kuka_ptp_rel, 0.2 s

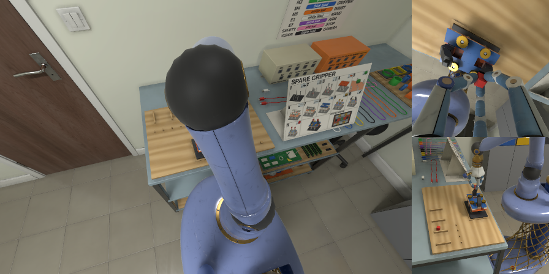R joints -58 20 -73 123 21 55 67, 395 -36 172, -5 -2 -100, -6 -100 2, 15, tips 0 -14 145, 14 8 146, -13 8 146. Torso joints 518. Base. Head -15 57. Camera 7 133 728, 52 -14 -84, -27 -96 0

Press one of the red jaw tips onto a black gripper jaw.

PTP_REL {A1 1.01, A2 0.65, A3 1.00, A4 0.32, A5 0.82, A6 -0.69, A7 -0.65}
GRIP(0.2)
